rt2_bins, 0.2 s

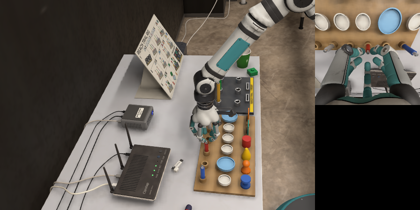R 592 118 112, 0 -1 -100, 81 59 -1, 31, tips 0 -24 146, 23 -7 147, 13 19 146, -14 19 146, -22 -7 146. Base. Camera 464 1168 1087, 22 -76 -61, -97 -20 -10

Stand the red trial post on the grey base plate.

0 128 129 126 128 128 128 204 128 128 128 128 128 128 128 128 128 128 128 128 128 128 128 128 128 128
